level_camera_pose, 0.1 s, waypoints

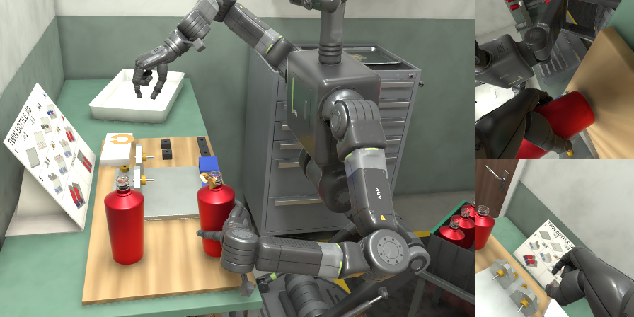R -228 457 1236, -19 98 -9, -88 -21 -43, 12, tips 15 28 124, 15 66 125, 7 44 75, -10 40 66, -21 39 59. L -20 675 947, -66 35 66, -71 0 -71, 69, tips 18 -2 126, 20 -86 125, 4 -86 125, -13 -85 122, -28 -100 105. Base. Camera 762, 2 46 89, 100 -5 0
R443614559481598491412479457012t500500500i500500500m500500500r500500500l500500500 L495669487434535566429500429069t500500500i500500500m500500500r500500500l500500500 B500500500

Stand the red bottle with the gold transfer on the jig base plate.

R443614559481598490413479456052t500472500i500528500l500500499 L488663496425535557439500420055t496447491i500530496m501518496r501510499l500501500
